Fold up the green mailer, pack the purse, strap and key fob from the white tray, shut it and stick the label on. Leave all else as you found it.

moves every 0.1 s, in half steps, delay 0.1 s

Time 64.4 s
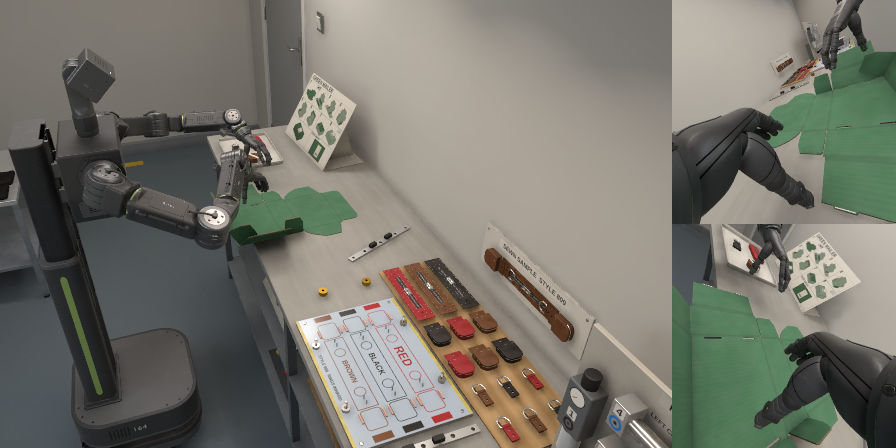C533 R431747676500600500544500590081t513492604i518589604m503587606r490588603l477582589e416717580 L425754747510591461417530547080t513511603i517410604m503411605r489410602l476412586e331719758

Lt509494502i501497499m500498500
Lt534474500i502490495m500492498r500496499l500499499
Lt549448487i504478486m500478494r499490496l497497498
Lt540428470i504472479m500470487r497477487l494490493
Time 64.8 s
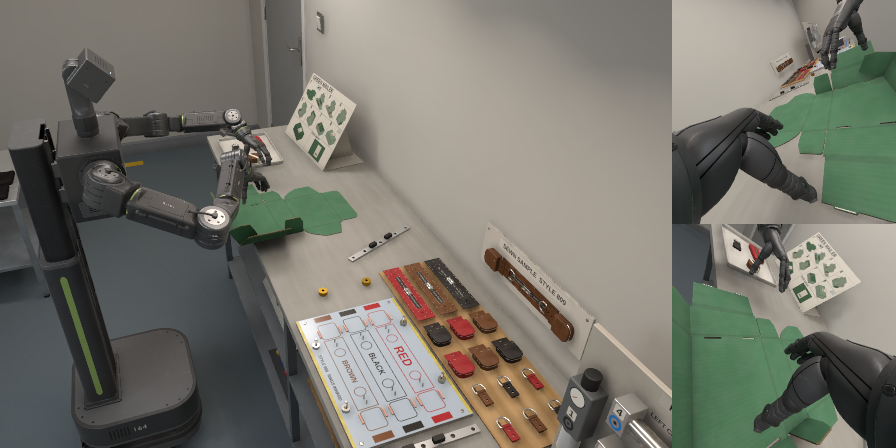C533 R431747676500600500544500590081t513489603i518589604m503589605r490589603l476588586e416717580 L425754747510591461417530547080t524504605i518408603m503408605r489409602l476412586e331719758

Lt506425460i503478483m501475487r496474483l491485487
Lt487448469m501482487r497481486l493488489
Lm500493494
Lt489492498i501500500m500501501r499497497
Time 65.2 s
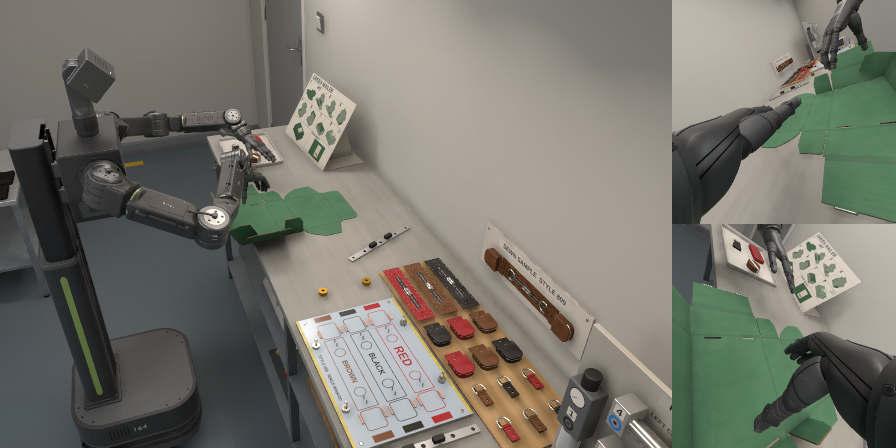C533 R431747676500600500544500590081t513489603i518589604m503589605r490590603l476588586e416717580 L425754747510591461417530547030t559422567i522382584m504377591r486382586l469401577e331719758

Lt494503506i502507507m500535517r500513509l499501500
Lt491510512i503514512m501578504r503559516l503528513
Lt486516514i502520515m501584471r506586488l511561501
Lt482516512i501516511m500556449r506572458l513565473
